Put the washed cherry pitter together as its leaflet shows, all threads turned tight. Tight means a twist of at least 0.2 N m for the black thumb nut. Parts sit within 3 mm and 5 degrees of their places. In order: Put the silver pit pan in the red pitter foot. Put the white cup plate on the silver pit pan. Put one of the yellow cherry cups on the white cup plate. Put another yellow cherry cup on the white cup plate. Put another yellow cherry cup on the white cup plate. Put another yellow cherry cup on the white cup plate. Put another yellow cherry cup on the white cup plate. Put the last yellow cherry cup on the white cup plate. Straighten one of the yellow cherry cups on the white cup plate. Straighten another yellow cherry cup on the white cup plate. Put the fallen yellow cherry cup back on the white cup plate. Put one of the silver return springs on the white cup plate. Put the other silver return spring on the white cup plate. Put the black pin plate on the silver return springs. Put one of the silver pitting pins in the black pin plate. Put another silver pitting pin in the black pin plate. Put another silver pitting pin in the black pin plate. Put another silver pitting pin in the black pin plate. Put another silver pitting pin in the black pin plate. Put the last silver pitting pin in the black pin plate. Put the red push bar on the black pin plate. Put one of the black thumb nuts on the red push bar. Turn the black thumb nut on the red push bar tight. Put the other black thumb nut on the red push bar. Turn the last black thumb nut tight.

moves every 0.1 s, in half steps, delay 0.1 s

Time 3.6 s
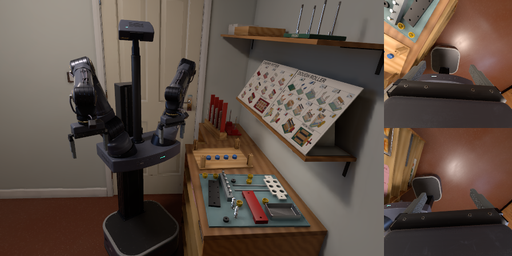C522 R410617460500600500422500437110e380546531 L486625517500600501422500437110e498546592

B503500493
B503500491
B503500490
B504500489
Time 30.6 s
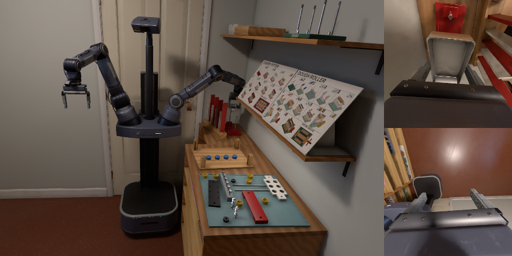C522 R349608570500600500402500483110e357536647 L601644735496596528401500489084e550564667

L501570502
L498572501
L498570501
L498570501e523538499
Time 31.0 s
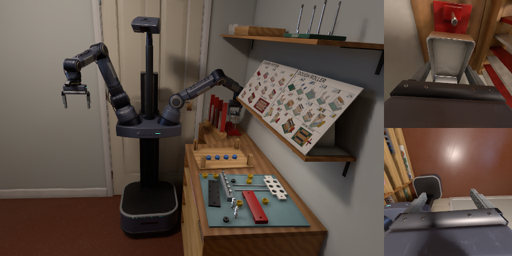C522 R349608570500600500402500483110e357536647 L601659735497596528401500489084e555570668

L498564501
L500552500
L497538499
L497518499
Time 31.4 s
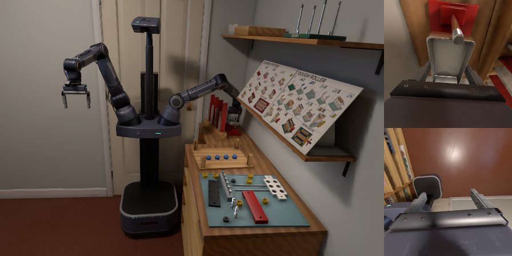C522 R349608570500600500402500483110e357536647 L601672735496596528401500489084e559577668

hold
hold
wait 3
L498496501
hold
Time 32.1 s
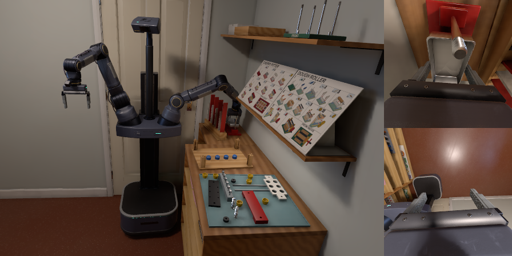C522 R349608570500600500402500483110e357536647 L601674735497596528401500489084e559577668

L498496501
hold
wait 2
Le491484518
Le486474534
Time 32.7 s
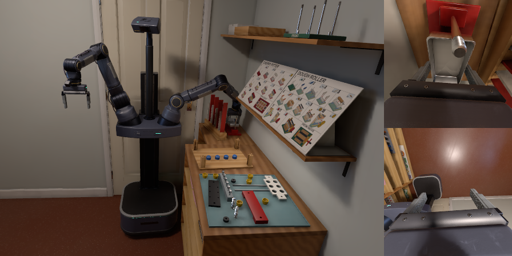C522 R349608570500600500402500483110e357536647 L601673735497596528401500489084e559577668

Le483472539
Le483476539
L498498501e483478539
Le483482537
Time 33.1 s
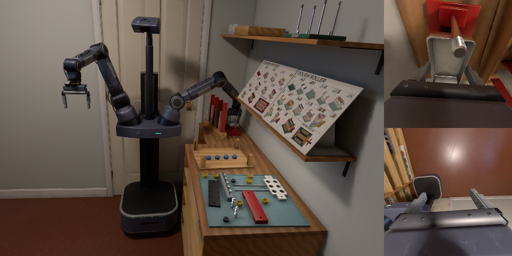C522 R349608570500600500402500483110e357536647 L601673735497596528401500489084e555571678

Le483484537
Le485486537
Le483486539
Le485490537
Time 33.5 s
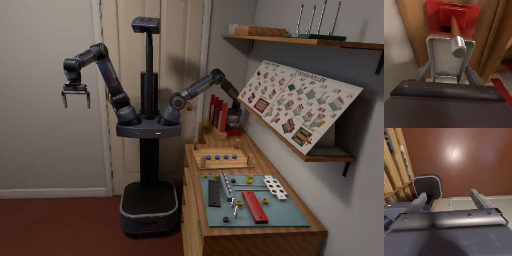C522 R349608570500600500402500483110e357536647 L601673735497596528401500489084e552569684

hold
hold
hold
L499498496
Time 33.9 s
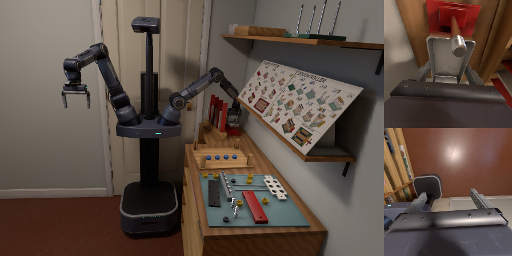C522 R349608570500600500402500483110e357536647 L601673735497596528401500489084e551567688

L497500492502500499500
L497504492
L499508496
L497512499
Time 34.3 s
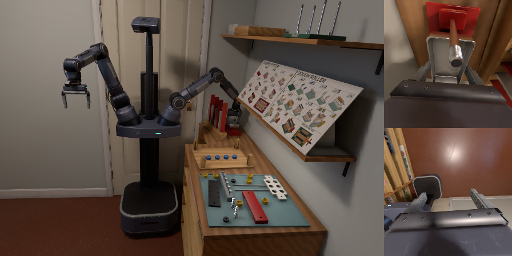C522 R349608570500600500402500483110e357536647 L601674734497596529401500489084e551567687

L498514501
hold
hold
hold
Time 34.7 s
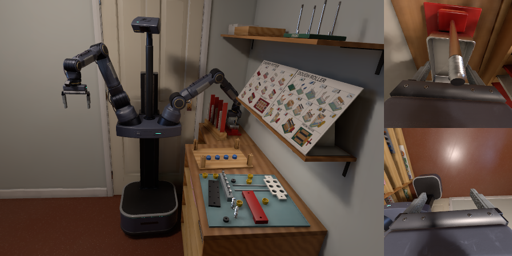C522 R349608570500600500402500483110e357536647 L601677734497596529401500489084e552569688

L498498501
L498500501
L498512501
L500522500
L500530500
L497528499
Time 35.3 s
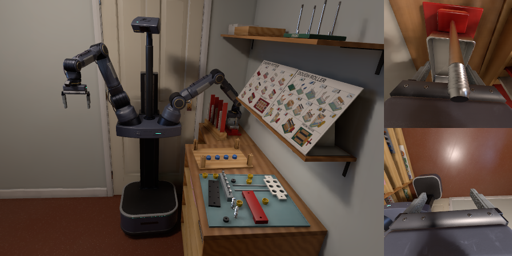C522 R349608570500600500402500483110e357536647 L601679734497596529401500489084e553570688

L498520501
L498514501
hold
hold
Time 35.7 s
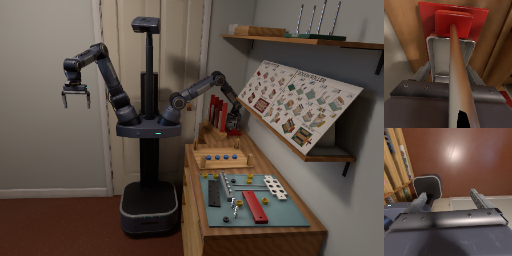C522 R349608570500600500402500483110e357536647 L601684734497596529401500489084e555574688

hold
L498502501499500498510
L498502501499500498508
hold
hold
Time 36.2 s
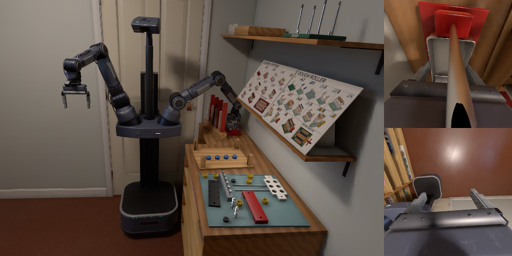C522 R349608570500600500402500483110e357536647 L601684734497596529401501489084e554573688

hold
L500498500
L500488500
L500470500
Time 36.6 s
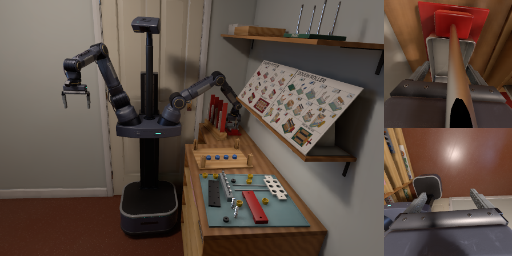C522 R349608570500600500402500483110e357536647 L601684734497596529401501489092e554573689

L497438499
L496402499
L496374495
L493364485
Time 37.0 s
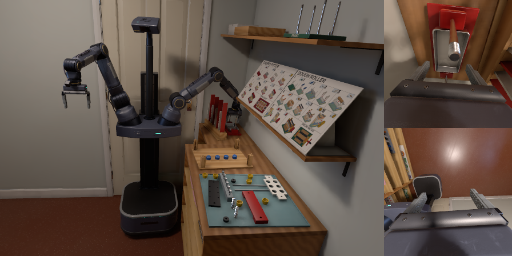C522 R349608570500600500402500483110e357536647 L601666734498596529401501489092e547563686

L491362472
L489364459498500501500
L486372450
L483374442498500501500
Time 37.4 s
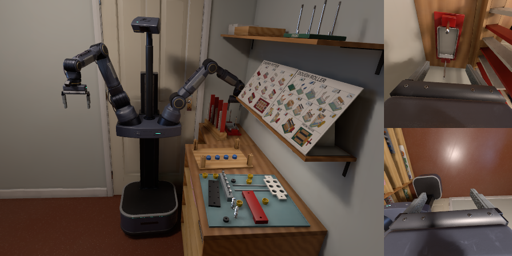C522 R349608570500600500402500483110e357536647 L599638726498596528401501489092e535549681

L475380430496502501500
L463390420
L450408411494502502500
L436424401492504501500
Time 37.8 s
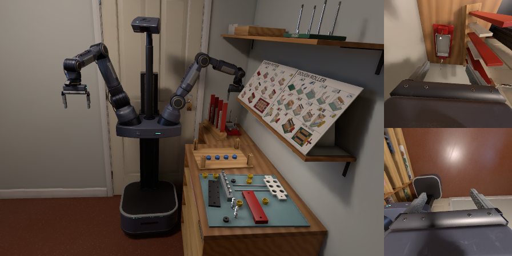C522 R349608570500600500402500483110e357536647 L592614709498597526400501490092e519539676

L425446394487506500500
L420466392487506500500
L419480383487506500500e413480497
L428492378487506500500
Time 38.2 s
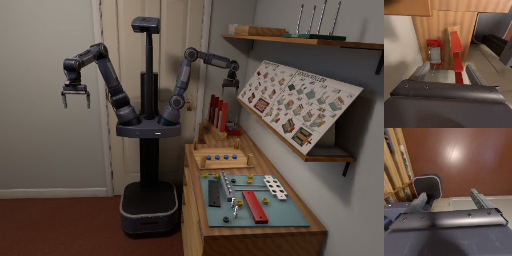C522 R349608570500600500402500483110e357536647 L577606690500598519400501494092e503534676

L440500370488504502500
L457508363490504501500
L473516361490504501500
L486524361490504501500
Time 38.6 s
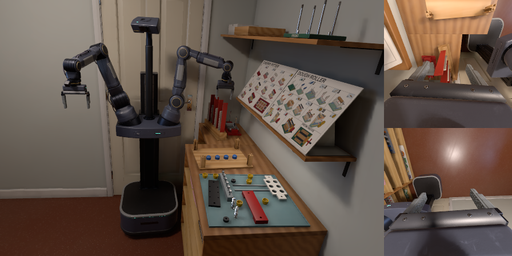C522 R349608570500600500402500483110e357536647 L566606662501599512400501498092e492532677

L494528359492504501500
L499528357492504501500
L500528359492504501500
L497528358490504501500
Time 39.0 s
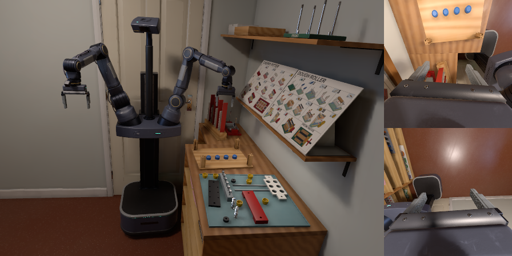C522 R349608570500600500402500483110e357536647 L564612629500600507400500501092e508535677

L497528364492504501500
L498526366491504499500
L497522389e577540460
L498514423494502500500
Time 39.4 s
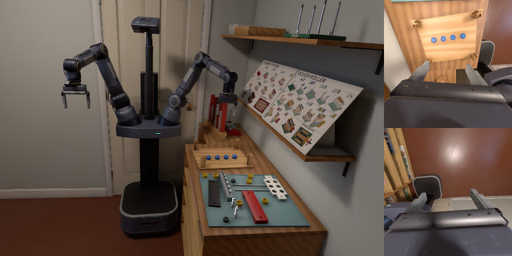C522 R349608570500600500402500483110e357536647 L564617604501600502400501503092e523541671

L499508458
L499502485
L499500498
hold
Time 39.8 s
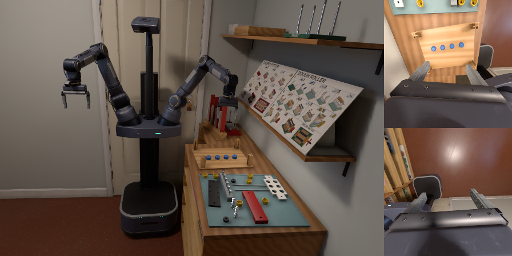C522 R349608570500600500402500483110e356536647 L563619596500600500400500504092e530546666

hold
hold
hold
L499500504
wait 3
B504498504
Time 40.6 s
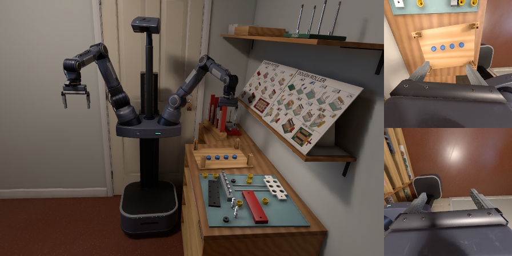C522 R349608570500600500402500483110e357536647 L564619596500600500400500504092e530545666

B516494514
B531489527
B541486536
B542485537
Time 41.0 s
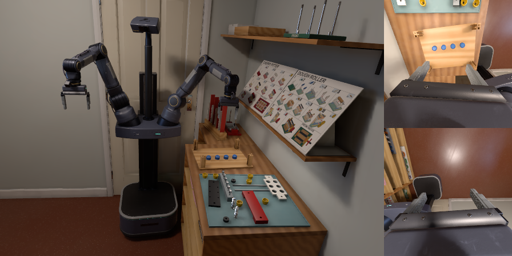C522 R352607561500600499402500479110e357536637 L565619596500600500400500500092e529545663

B535488530
B518494516
L500496513 B508498505
B511498500
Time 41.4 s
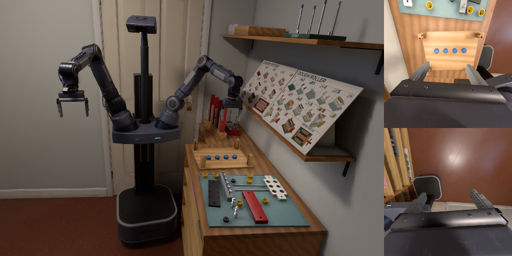C522 R360609538500600500404500471110e358536616 L570619591500600500400500492092e527545657

B524496499
B538493499
B548491499
B556490499
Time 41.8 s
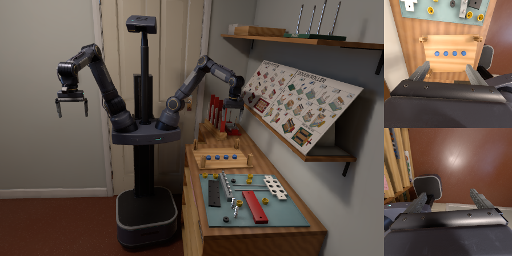C522 R361608528500600500404500471110e360536602 L571619580500600500400500492092e530545642

B561489499
B564489499
B566488499
B565488499
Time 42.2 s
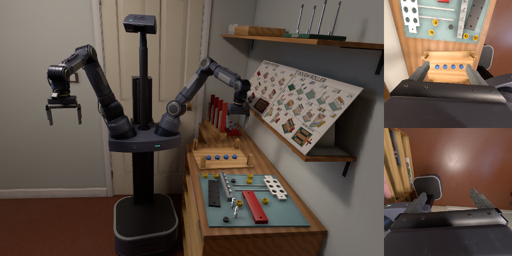C522 R364608505500600500404500471110e362536582 L574619557500600500400500492092e532545622

B562489499
B556490499
B547492499
B536493499
